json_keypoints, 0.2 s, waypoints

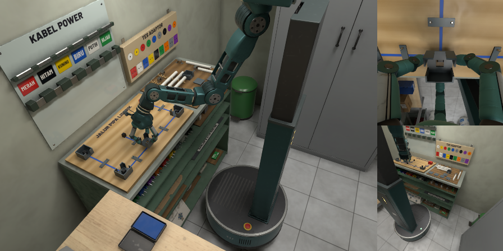R 428 333 930, 0 1 -100, -51 -86 -1, 58, tips 0 -39 152, 33 19 152, -30 17 151. Base. Camera -208 988 1823, 38 -62 -68, -88 -47 -6
{"arm": {"points": [427.9, 331.9, 1049.7, 448.0, 366.6, 930.0, 408.2, 299.1, 929.4], "thumb": [0.0, -39.2, 152.2], "index": [33.1, 19.1, 151.9], "middle": [-30.3, 17.5, 151.2]}, "base": [0.0, 0.0, 0.000]}

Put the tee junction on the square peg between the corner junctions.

{"arm": {"points": [430.3, 330.4, 1047.6, 446.6, 358.9, 927.9, 414.4, 304.0, 927.4], "thumb": [0.0, -23.2, 147.2], "index": [18.1, 4.1, 145.9], "middle": [-18.2, 6.5, 146.2]}, "base": [0.0, 0.0, -0.001]}
